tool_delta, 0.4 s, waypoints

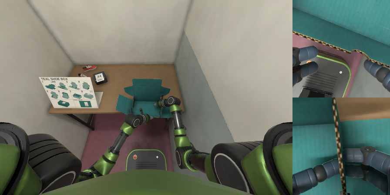R 128 828 450, 0 93 38, 100 0 0, 0, tips 0 -5 126, 12 9 130, -12 9 131. L -12 799 293, 1 96 28, 97 -8 24, 60, tips 0 39 138, 12 -38 139, -12 -38 139. Base. Head 0 57. Camera 857, 0 84 54, 100 0 0

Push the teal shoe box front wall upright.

R496500507500513500500t500506498i500493497m500494497 L528508506500500500501t500500500i500500500m500500500 B500500500
